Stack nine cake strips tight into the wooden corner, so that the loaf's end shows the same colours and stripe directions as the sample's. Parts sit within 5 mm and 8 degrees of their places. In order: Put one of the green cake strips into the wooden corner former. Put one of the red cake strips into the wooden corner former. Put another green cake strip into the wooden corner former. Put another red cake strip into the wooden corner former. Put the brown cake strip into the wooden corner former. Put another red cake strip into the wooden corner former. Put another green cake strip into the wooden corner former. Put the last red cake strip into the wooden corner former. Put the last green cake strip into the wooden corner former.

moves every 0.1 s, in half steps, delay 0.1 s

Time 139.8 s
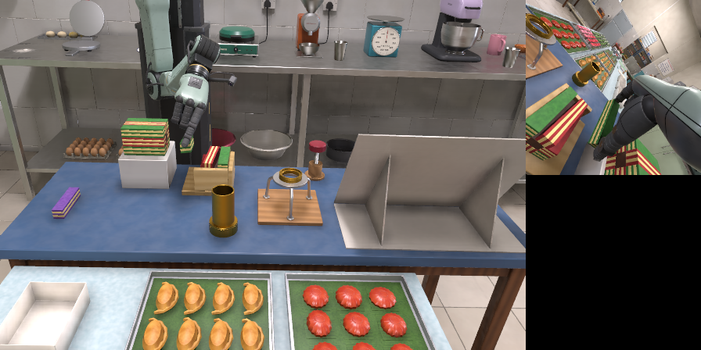C528 R457613517471594480507481402076t520491649i520616651m508554576r487552568e420608615

R519512540531510510500
R516516532525506509500
R517520520517504505500
R512518511510504502500
R505508503504502501500
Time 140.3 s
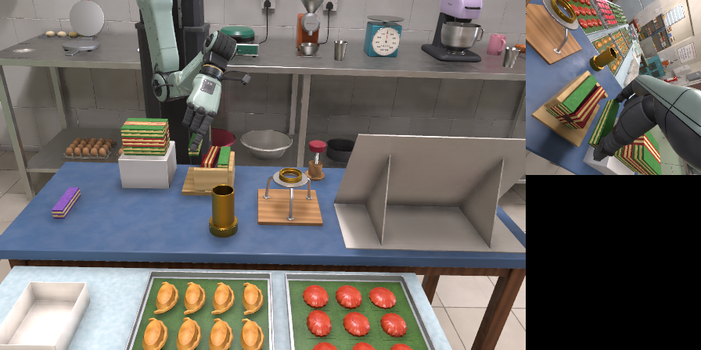C528 R461618525464593498502499400075t520491649i520617651m508554576r487552568e426607610

hold
hold
R502518498
R507536497
R509534498
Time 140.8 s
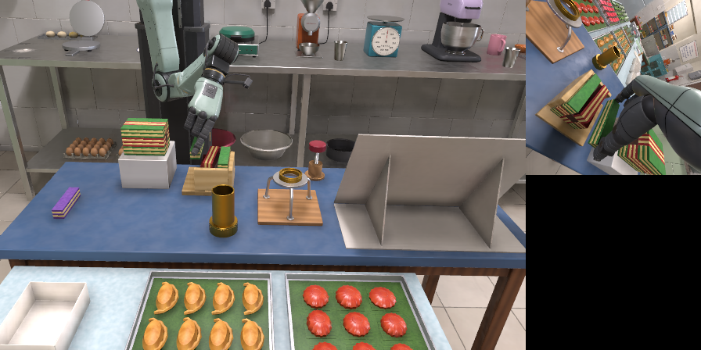C528 R461622525464593499502500400075t520491649i520617651m508554576r487552568e425607611

R508522500
R516512501
R524506501
R524502501
R520502500
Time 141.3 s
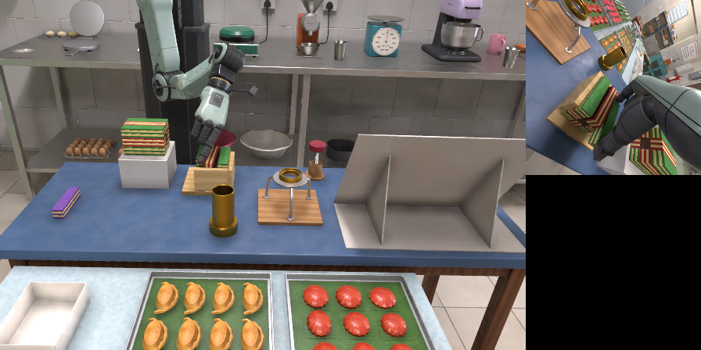C528 R466625525464593499502500400076t520491649i519617651m508554576r487552568e427607610

hold
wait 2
Rt500508502i501494501
Rt499500500i500501500
Rt500499500
Ri500501500
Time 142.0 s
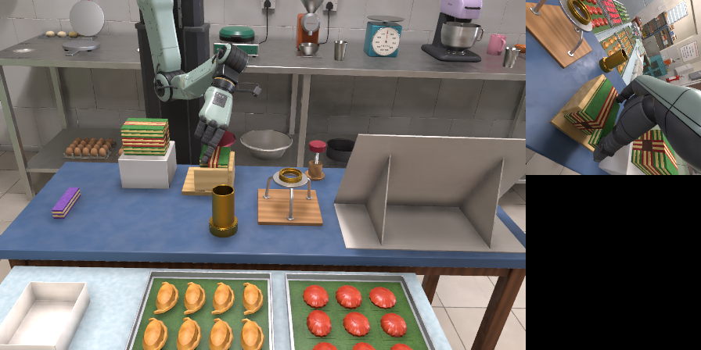C528 R468625525464593499502499400078t519489648i519617651m508554576r487552568e427607610

Ri500501500
Rt500499500i500501500
Ri500502500
hold
hold
Rm500500501r500500501
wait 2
R498496498488500500500
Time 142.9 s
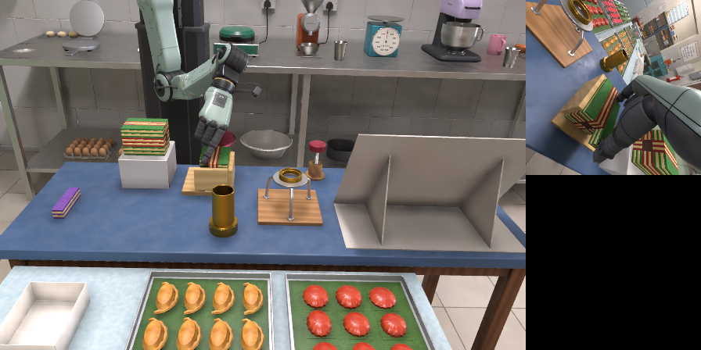C528 R468625525464593499502500400080t519488648i519619650m508554577r487552569e427607610

R495492495476500499500
R494496487480500500500
R495502475490500500500
R498504469
R501502472t501501500
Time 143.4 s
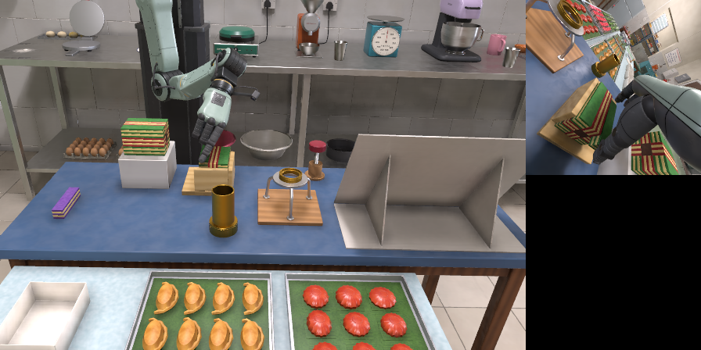C528 R467625519464593487502487401080t519487648i519619650m508554577r487552569e425607612

R502500480
R500498490
Rt500503501
R501500496
Rt500505502
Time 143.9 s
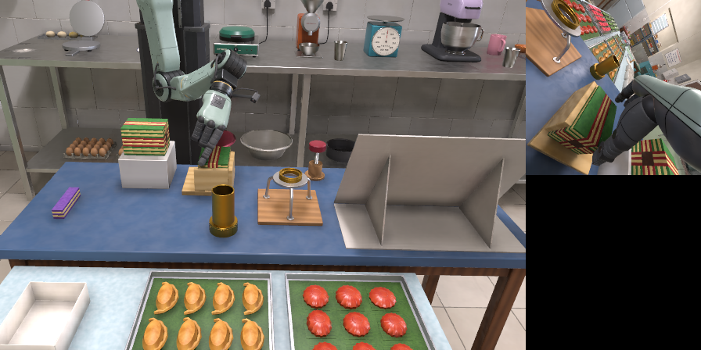C528 R467625516464593487502487401083t519485646i519619650m508554577r487552569e426607611

Rt501506502
Rt501508502
R500500500t501509502
R498500508t501509502
R499496516t501509502
